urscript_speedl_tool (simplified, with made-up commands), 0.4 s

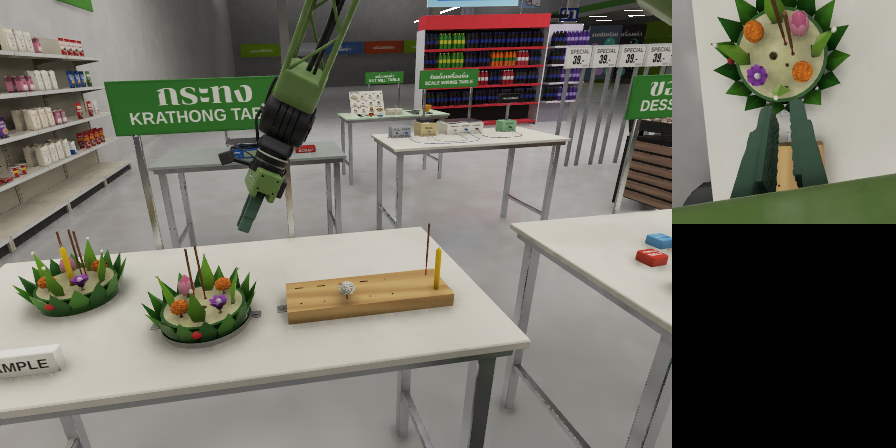R -202 299 743, -44 89 -14, -30 0 95, 13. Base. Camera 490, -1 36 93, 100 3 0

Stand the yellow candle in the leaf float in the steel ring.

speedl(in_tool([-0.189, -0.062, -0.107, -0.17, 0.00, 0.30]), a=5)
rq_move(180)
set_base([0.000, 0.000, 0.000])
